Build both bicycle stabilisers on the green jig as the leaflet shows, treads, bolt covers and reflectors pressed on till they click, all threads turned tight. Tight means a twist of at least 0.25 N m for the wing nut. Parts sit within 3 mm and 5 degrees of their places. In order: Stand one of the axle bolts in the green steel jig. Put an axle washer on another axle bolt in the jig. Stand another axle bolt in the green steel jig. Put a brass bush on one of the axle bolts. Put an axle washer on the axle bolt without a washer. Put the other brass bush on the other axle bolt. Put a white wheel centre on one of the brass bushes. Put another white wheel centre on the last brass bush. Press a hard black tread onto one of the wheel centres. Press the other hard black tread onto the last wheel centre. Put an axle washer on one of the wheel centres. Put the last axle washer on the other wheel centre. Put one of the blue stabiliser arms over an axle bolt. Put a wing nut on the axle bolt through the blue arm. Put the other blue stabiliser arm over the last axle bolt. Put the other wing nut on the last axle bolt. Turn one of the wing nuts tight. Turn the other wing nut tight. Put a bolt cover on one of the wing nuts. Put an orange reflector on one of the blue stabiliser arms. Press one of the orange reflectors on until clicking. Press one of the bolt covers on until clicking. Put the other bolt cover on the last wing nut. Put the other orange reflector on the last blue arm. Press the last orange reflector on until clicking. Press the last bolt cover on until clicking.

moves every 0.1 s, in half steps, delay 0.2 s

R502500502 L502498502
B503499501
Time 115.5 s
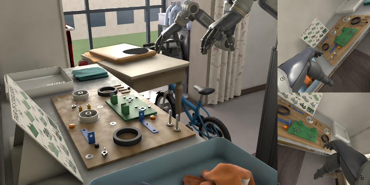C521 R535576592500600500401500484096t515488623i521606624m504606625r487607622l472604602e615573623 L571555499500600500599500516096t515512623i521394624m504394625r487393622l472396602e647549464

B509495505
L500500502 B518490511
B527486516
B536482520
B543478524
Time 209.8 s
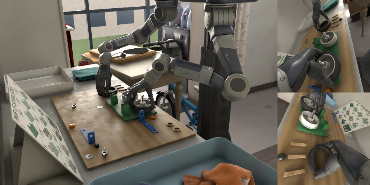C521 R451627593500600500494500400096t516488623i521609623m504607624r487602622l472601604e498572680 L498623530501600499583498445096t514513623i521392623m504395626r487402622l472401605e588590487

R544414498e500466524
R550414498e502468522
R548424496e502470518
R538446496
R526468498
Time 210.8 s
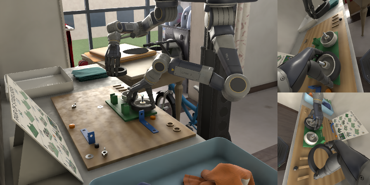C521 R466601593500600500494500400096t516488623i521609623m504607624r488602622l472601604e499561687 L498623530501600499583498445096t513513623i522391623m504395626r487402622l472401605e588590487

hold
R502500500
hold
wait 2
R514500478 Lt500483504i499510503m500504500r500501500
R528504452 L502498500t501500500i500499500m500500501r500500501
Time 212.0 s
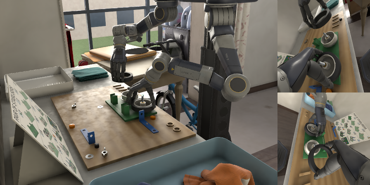C521 R477605572500600501494501400096t514488623i521609623m504607624r487603622l472601604e486566674 L498620530501600499584498445096t513517620i521391623m504392624r487399622l472398603e587590486

R524536462 L459446424504460498500l500493495
R512526484 L447460406506450498500i500501499m500498499l500496497
R504516496 L443478396508446498500t500501500m500499500l500497498e478484484
R502510500 L441492390508442500500t501500500e480486486
Rt500529505m501491502r501495501 L441500390508442502500t500499500e476490490
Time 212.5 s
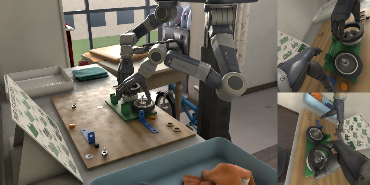C521 R483613561500600500494500400096t514488623i521609623m504607624r487603622l472601604e483572664 L488610513502600504597499474096t512521618i521385619m504385620r487384616l472389597e582588483

R502500502 L441508390508442502500t502500500e472492494
L441512390506442504500e468490494
L443516392506442504500
L443520392506444504500t501500500
L443524392504444506500
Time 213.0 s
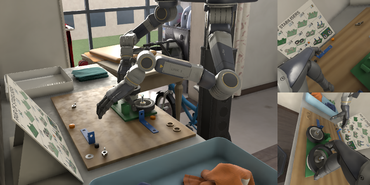C521 R483615561500600500494500400096t514487623i521608623m504606625r488602622l472601604e483572665 L472611482497599513596500529096t514522618i521385619m504385620r487384616l472387596e574584480

L443528394504444506500
Rt501531505m501493501r501496501 L447532400504446506500e444478498
L453534410502450506500e444474498
L465530432500462506500
L478524456498476504500
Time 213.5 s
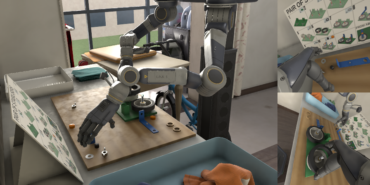C521 R483615561500600500494500400096t515487623i521609623m504606625r488602622l472601604e483572665 L456618454486598515569499572096t515521618i521385619m504385620r487384616l472387596e561580479

L488518476498486502500
L496510488
L500506496498498502500
hold
L502502502
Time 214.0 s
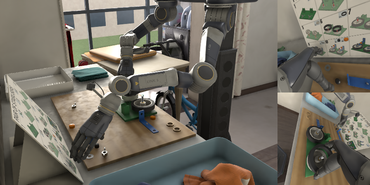C521 R483614561500600500494500400096t515487623i521609623m504607625r488603622l472601604e483572665 L451624444481597512556501583096t515521618i521385619m504385620r487384616l472387596e553577480

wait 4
Rt499530505i498481505
hold
L502496502
hold
hold
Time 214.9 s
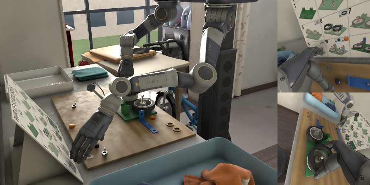C521 R483614561500600500494500400096t515487623i521609623m504607625r488602622l472601604e483572665 L451624444480597512556501583096t515521618i521385619m504385620r487384616l472387596e553577480

hold
Lm500501500
Lt500498501i498503502m500517502r500509502l500501501
Lt500495503i496506503m500552490r500536501l501521510
Lt500492504i494508504m501563470r501566479l505555505
Lt501492504i496507503m502550456r502564457l507570477
Lm502523464r503537451l506551454
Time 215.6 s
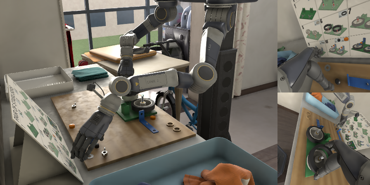C521 R483614561500600500494500400096t515487623i521609623m504607625r488602622l472601604e483572665 L451624445480597512556501583096t515519620i519389621m504420618r487408619l472399603e553577480

Lt500498501r502511472l503521461
Lm501502494l500502481
Lm500501498r500500498l501500497
Lr500500498l501500498
hold
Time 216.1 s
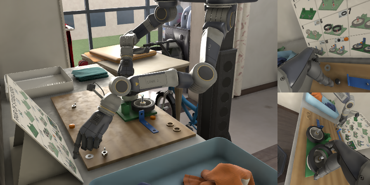C521 R483614561500600500494500400096t515487623i521609623m504607625r488602622l472601604e483572665 L451624445480597511556501583072t515512623i516394623m506456575r490459570l479462562e553577480

Lr500500498l500499498
Lr500500498
Lr500500498
R504502502500500504500 L502500502t500488502i499514502
R508504502502500510500 Lt500484501i499519497
R510506500502500514500 L502500502t500484498i500517495
R506510500 L502500500t500488492i501514484
R502510500 L502502500t501488484i502511486
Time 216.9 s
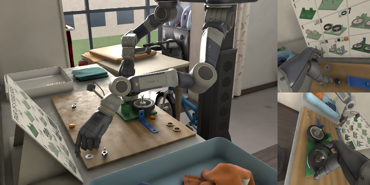C521 R484615562495600501494501400096t515487623i521609623m504607625r488602622l472601604e484573665 L451624445480597511556501583051t515500624i515411623m506457575r490460567l479461560e553577480

R496506502 Lt501490485i501510490
R496504502500500498500 L500500502t501489490i500503497
R496504502500500492500 L502500502t500496496i500504500
R498504502500500490500 L502500502t500497499i500503500
R500508502498500492500 L502502502i500501499
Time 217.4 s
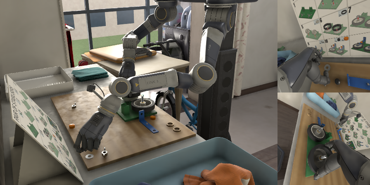C521 R483618561494600501494501400096t515487623i521609623m504607625r488602622l472601604e484574664 L451625445480597512556501583026t516482607i516425608m506457575r490460567l479461560e553577481

R500512500 Lt500494499i501505498m500500498r500500498l500500499
R502516500 L502500502t500497500i500501500m500500499r500500499l501500500
R502514502 L502500502t500496499i501506499m500500499r500500499l500500499
R502512502t500530505i497481505m502493501r500496501 L502502500500500498500t500502500i500499501m500500501r500500501l500500501
R502508500 Lt501500500
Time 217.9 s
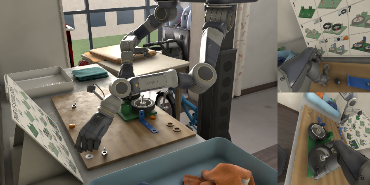C521 R483621561499600500494500400096t515487623i521609623m504607625r488602622l472601604e485574665 L451625445480597511556501583019t516478606i517430607m506457573r490460566l479461559e553577481

L500500502
Ll501500500
R502498502 L502500502
L502504502
L502510500
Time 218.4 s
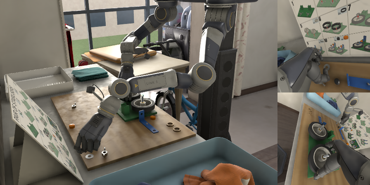C521 R483622561499600501494500400096t515487623i520609623m504607625r487602622l472601604e486575665 L451626445481598512556501583019t517477606i517429608m506457574r490460567l479461560e552577481

L502518500
L502524502
L502528502
L502528502
L502520502
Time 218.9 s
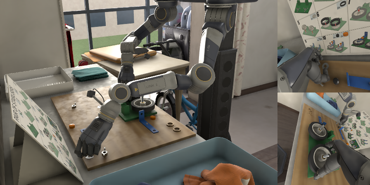C521 R483622561499600501494500400096t515487623i520609623m504607625r487602622l472601604e486575665 L451631445481598512556501583019t517477606i517429608m506457574r490460567l479461560e552578482

hold
L502500500
hold
Lt499501500
R502502500
R502510502
R502518504
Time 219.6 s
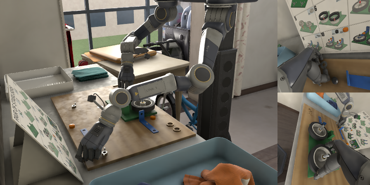C521 R483622562499600500494500400096t515487623i520609623m504607625r487602622l472601604e486575665 L451635445481598512556501583020t517477606i517429608m506457574r490460567l479461560e551579483

R500526506 Lt499500501
R500532508t501532505i500482505m500492501r500498500
R500538510504500498500e504502502
R498544510e504504502
Re506508500
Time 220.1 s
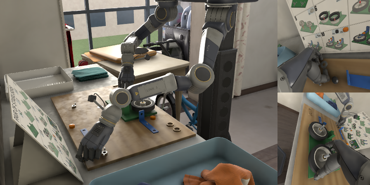C521 R483623561499600499494499400096t514486622i520609623m504607625r487603622l472601604e487576666 L451634445481598512556501583020t517478606i517429608m506457574r490460567l479461560e551579483

R498532508
R498516506
R498502504
R500496500
R500494500
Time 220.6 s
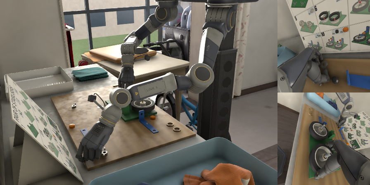C521 R483624562499600499494499400096t514488623i521611622m504608625r487604621l472601604e487575666 L451634445481598512556501583020t516478607i517429608m506457574r490460567l479461560e551578483

R502494500
R502496500
hold
hold
Rt499519504i499489504m500495501r501497501 L502502502t501495500i500505500
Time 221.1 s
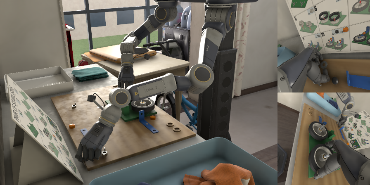C521 R483623562500600501494501400096t515488623i522610622m504608625r487604621l472601604e486575665 L451634445482598512556501583020t516478607i517429608m506457574r490460566l479461560e551579483

Rt500503501i500498501m500499500r500499500
Rt500499499i500501499m500501499r500501500l500501499 Li500505500
Rt500498499i500502499m500503499r500503500l500503498 Lt501496500i501505500
Rt500497498i500504497m500504497r500504499l500504497 Li501505500
Rt500495497i500507495m500506496r500509496l500507495 Li501505500
Rt500494495i500508494m500505496r500509495l500507495 Lt500496500i500505500
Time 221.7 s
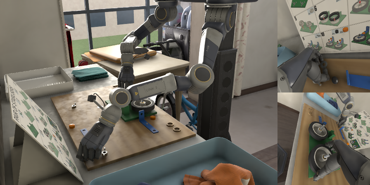C521 R483623562500600501494501400096t515484622i522611622m503609624r487605621l472602603e486575665 L451634445481598512556501583014t517475607i517434608m506457574r490460567l479461560e551579483

Rt500496497i500505496 Lt500499499i500501499r500500499
Ri500500498m501502499l500504498 Lt500497499i500503498m500500498r500500498l500500498
Rt502499500i499498501 Lt500495497i501506496m500500497r500500497l500500497
Rt502499499 Lt500494498m500500497r500500497l501500497
Rt500500499r501500500 Lm500500497r500500497l501499497
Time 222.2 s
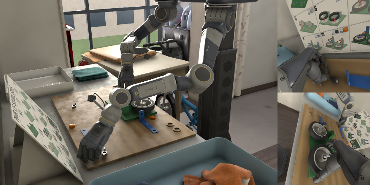C521 R483623562500600501494501400096t516479618i522617618m503615620r487615617l472611597e486575665 L451635445481598512556501583012t517474607i518437608m506457574r490460566l479461559e551579483

R500492500t498501500i500499500l500501499 Lt500496498m500500497r500500497
R492474496 Lm500500497r500500497l500500498
R474466490500496496500t499500500 L500500500m500500497r500500497l500500498
R440472480500492488500l500501499 L500496500
R410482469498488484500 L502488504i501508496m500500497r500499497l500499498
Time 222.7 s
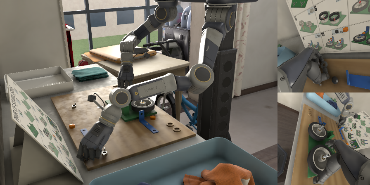C521 R482620561500600501494501400096t515479618i521614619m504616620r488616616l472612597e485574664 L451634445481598512556501583011t518473607i518436608m506456569r490460561l479460555e551579483

R396498461498486482500 L506474512t499498498i501506497m500500497l500499498
R396514461498486482500 L518464530500502502500t499499498i501504498
R406526465498488482500e465494420 L534460560500508500500m500499499r500499500l500499500e546522498
R424530473498490486500e473494424 L549460584500510500500i501505498m500499501e556530506
R448528482498494492500 L557462600502512500500t499498499e558538516
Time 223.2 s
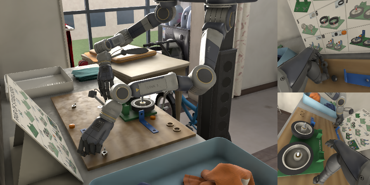C521 R459618552514599501505500400096t515479618i521615619m504616620r488616616l473610598e473568651 L452630448481597512556501583011t518473607i518436608m506456565r490459558l478459552e554580483

R470524492500498496500 L561466606502512500500t499497498i501506497m500499500r500499499e554538526
R486518498 L561470608500514498500t499496498m500500498l500500499e548536530
R496510500 L561470610500514498500i501507497r499499498e542534534
R500506502 L561474610500514498500t499495497e538534538
R500504502 L561476608502514498500e534530542
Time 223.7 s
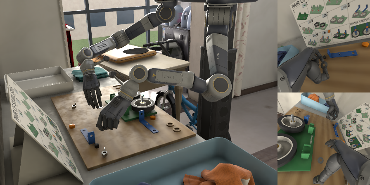C521 R447625547523597502511499401096t515479618i521615619m504616620r488616616l472611598e469568638 L467620473482597513564502576012t517473607i518436608m506455565r490458557l478459552e570590488

L561478608502512498500e530528546
L561478610500512498500e528528550
L561482610500514498500e528526554
L561486608500514498500e528524558
L559490604500514498500e530520558
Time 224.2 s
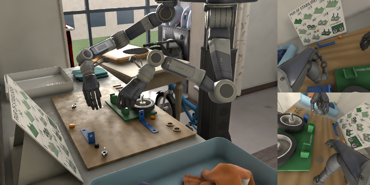C521 R446626547523597502510499401096t515479618i521615619m504616620r488616616l472611598e470568637 L483613503484598515573501569011t517472607i518436609m506456563r489457556l478459551e580599501

L553494592502512500500e526512540
L538500566502508500500e518502510
L526506542500506498500
L516508524t499497498m500499499l500499499
L508506512t499499498i501505497
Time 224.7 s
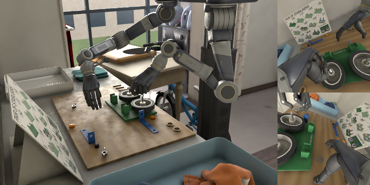C521 R446626548522597502510499401096t515479618i521615619m504616620r488616616l472611597e470568637 L497611529486597517580501560011t517472607i518436609m506456563r489457556l478459551e588603511

L504504506t500500499m500500501r500500501l501500501
L504504504m500501503r500500502l501501502
Lt500499499i501504498r500501502
L502500500m500501502r500501502l501501502
hold
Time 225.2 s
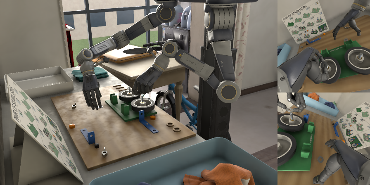C521 R446626547522597502510499401096t515479618i521615619m504616620r488616616l472611597e470568637 L498612531486598517580501560012t517473607i518437608m506455564r490457557l478458552e589603510

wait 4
Rm500499500
Rt500501502i499498502m500486502r500495501
Rt500504503i497495503m500454494r499471503l500486507
Rt500507504i495492504m501436472r501433481l504452507
Rt500508504i495493503m502446457r502432455l507430482
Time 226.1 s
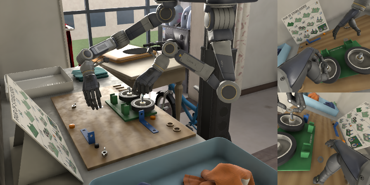C521 R446626547522597502510499401096t515479618i521615619m504613620r488615617l472612597e470568637 L498612531487598517580501559012t517473607i518437608m506456566r490458559l479459554e589603510

Rm502472462r502457448l505444458
Ri499498501m501492480r501489467l503475457
Rm500498493r501499492
Rm500500497r500500498
Rr500500498
